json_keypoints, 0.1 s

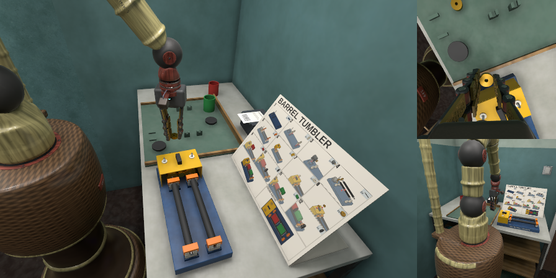R 475 46 127, 1 1 -100, 97 -25 1, 25. Base. Camera 461 -590 604, 17 77 -62, 98 -18 4
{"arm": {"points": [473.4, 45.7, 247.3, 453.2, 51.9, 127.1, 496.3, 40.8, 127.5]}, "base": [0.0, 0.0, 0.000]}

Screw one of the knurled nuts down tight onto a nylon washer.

{"arm": {"points": [460.2, 10.3, 267.2, 442.6, 9.2, 147.2, 478.6, 11.6, 147.3]}}
